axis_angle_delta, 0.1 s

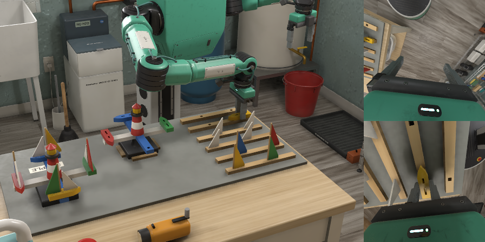R 488 -60 882, 0 0 -100, -97 25 0, 26. L 470 262 1094, 0 1 -100, 0 100 1, 110. Base. Camera 1748 -1349 1833, -68 55 -48, 62 78 1

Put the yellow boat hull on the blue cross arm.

right position: 0.0 0.0 0.6; rotation: 0.96 0.23 -0.19 0.1; gripper: 0.0
left position: 0.0 0.0 0.0; rotation: 0.99 -0.08 0.09 0.1
base: 0.0 0.0 0.0
